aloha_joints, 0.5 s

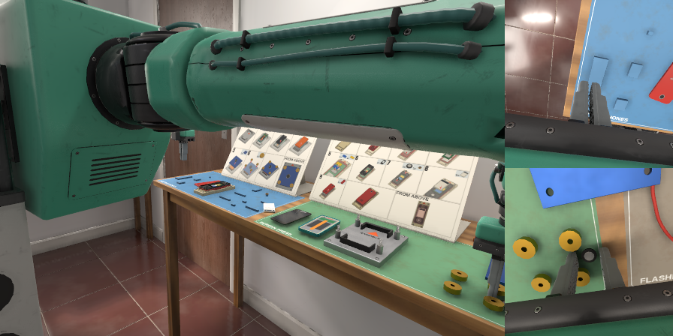R joints 96 99 -111 95 -93 75 7, 382 -691 14, 0 0 -100, -18 -98 0, 29. L joints 80 55 -82 92 85 -90 29, 623 357 89, 0 0 -100, -14 -99 1, 3. Torso joints 575. Base. Camera -192 -579 305, 80 56 -21, 58 -82 3
[1.404, 0.958, -1.428, 1.612, 1.480, -1.578, 0.504, 0.03, 1.670, 1.732, -1.940, 1.663, -1.618, 1.301, 0.121, 0.27, 0.575, 0.000, 0.000, 0.000]

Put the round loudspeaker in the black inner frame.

[1.403, 0.957, -1.428, 1.611, 1.480, -1.577, 0.504, 0.06, 1.672, 1.729, -1.950, 1.661, -1.619, 1.293, 0.121, 0.26, 0.575, 0.000, 0.000, 0.000]
